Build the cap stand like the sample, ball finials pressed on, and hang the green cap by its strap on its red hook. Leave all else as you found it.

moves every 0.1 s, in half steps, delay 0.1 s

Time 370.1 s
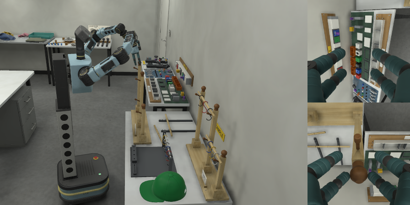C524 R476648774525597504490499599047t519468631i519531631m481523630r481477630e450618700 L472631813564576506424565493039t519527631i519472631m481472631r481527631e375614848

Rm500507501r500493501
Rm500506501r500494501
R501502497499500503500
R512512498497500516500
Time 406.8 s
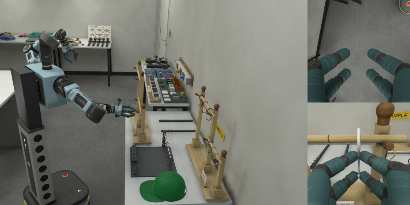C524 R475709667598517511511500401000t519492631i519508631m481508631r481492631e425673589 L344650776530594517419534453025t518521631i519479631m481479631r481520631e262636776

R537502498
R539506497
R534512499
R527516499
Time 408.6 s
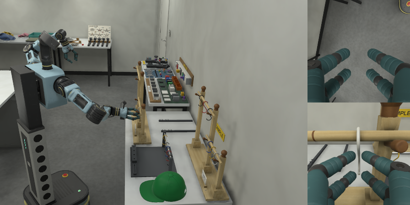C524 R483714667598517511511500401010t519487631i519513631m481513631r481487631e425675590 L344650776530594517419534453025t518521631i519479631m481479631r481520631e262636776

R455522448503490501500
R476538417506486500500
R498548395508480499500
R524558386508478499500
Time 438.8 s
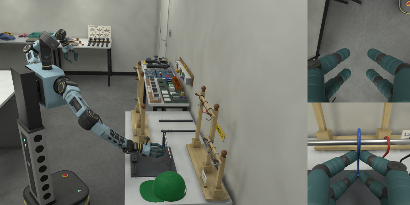C524 R524742600598517508508500400000t519492630i519508631m481507631r481491631e415680582 L344650776530594517419534453025t518521631i519479631m481479631r481520631e262636776

R398496584499508492500
R392494592499508492500
R393488594500508494500
R393482596500506494500
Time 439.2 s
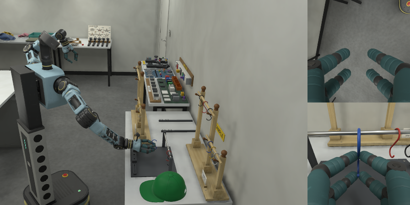C524 R508742612599514504505500400000t519492630i519508631m481507631r481491631e413676579 L345650776530594517419534453025t518521631i519479631m481479631r481520631e262636776

R396476597500504494500e480524496
R399470600e479532501
R404466603501502496500e479540505
R409462605e476548510
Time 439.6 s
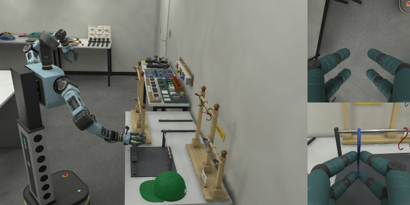C524 R491739627599512501501499400000t519492630i519508631m481507631r481491631e410680578 L344650776530594517419534453025t518521631i519479631m481479631r481520631e262636776

R414456608e476556517
R420450610e479560524
R426446612502496499500
R436444615
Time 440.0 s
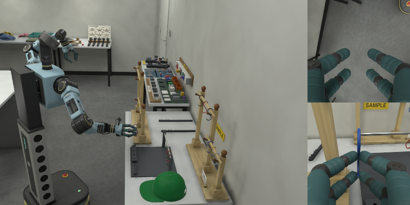C524 R477732645599511500500499400000t519492630i519508631m481507631r481491631e406688581 L344650776530594517419534453025t518521631i519479631m481479631r481520631e262636776

R448440619501492502500
R458436624501492502500
R472434626501490504500
R485432628501490504500
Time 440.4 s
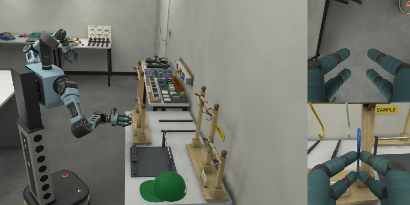C524 R468724664599513502502499400000t519492630i519508631m481507631r481491631e403700589 L344650776530594517419534453025t518521631i519479631m481479631r481520631e262636776

R497430628502488506500e523552602
R508434622502488506500
R525448597501490504500
R535464566503492501500
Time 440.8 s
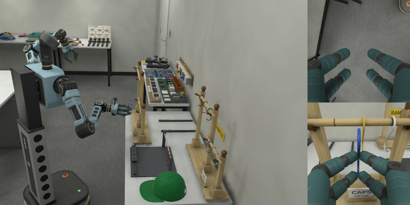C524 R466713685598516507507500400000t519492630i519508631m481507631r481491631e405710605 L344650776530594517419534453025t518521631i519479631m481479631r481520631e262636776

R531480536
R520488514502496499500
hold
hold
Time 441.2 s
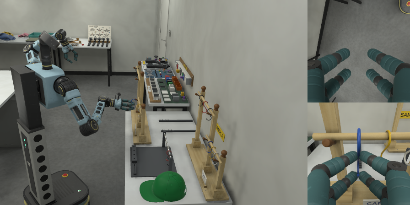C524 R471709693598517510510500401000t519492630i519508631m481507631r481491631e408712613 L344650776530594517419534453025t518521631i519479631m481479631r481520631e262636776

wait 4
R499500498
hold
hold
R513500500497500499500t500503499m500493497r500509496
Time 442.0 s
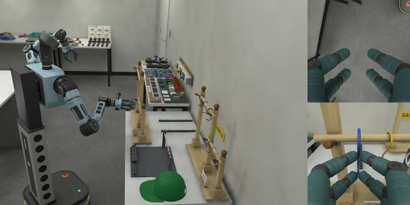C524 R472709694598517511511501401000t519492630i519508631m481507631r481491631e409711613 L344650776530594517419534453025t518521631i519479631m481479631r481520631e262636776

R526502502496500499500
R537504502
R537508504
R532512502498500501500t500503499i500494497m500494497r500507496
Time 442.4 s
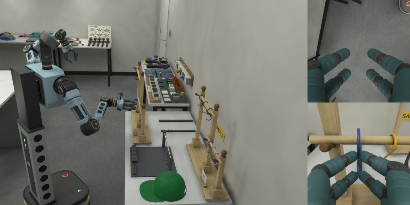C524 R476710694598517510511499401000t519492631i519508631m481507631r481491631e410711613 L344650776530594517419534453025t518521631i519479631m481479631r481520631e262636776

R526514502t500502500i499495498m499495498r500506498
R519518500
R515520499t500503499
hold
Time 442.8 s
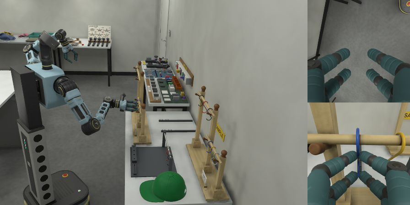C524 R480712695598517510511498401001t519491631i519508631m481507631r481491631e411711614 L344650776530594517419535453025t518521631i519479631m481479631r481520631e262636776

R504506499
hold
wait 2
Rt500502499i500496498m500496498r500504498
R497500499t500501499i500499499m500499499r500501499
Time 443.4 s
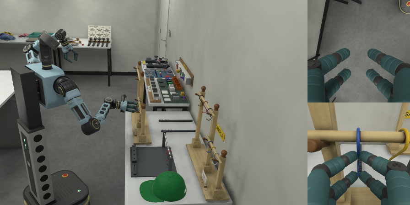C524 R481714695598517510511498401000t519491631i519508631m481508631r481491631e411711615 L344650776530594517419535453025t518521631i519479631m481479631r481520631e262636776

R495500498t500499500i500501500m500501500r500499500
R490500497t500497500i500503500m500503500r500497500
R475502496t500495500i500505500m500505500r500495500
R456502490t500494500i500506500m500507500r500494500
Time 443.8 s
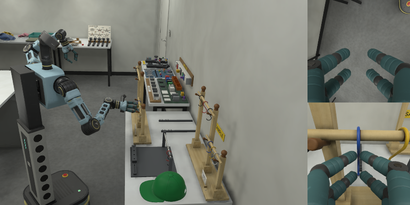C524 R480714695598518510511498401004t519489631i519510631m481509631r481489631e410711614 L344650776530594517419534453025t518521631i519479631m481479631r481520631e262636776

R431502477503500503500r500496500e480502473
R417504461506500506500e476498455
R422518432508500512500
R441534404509500514500
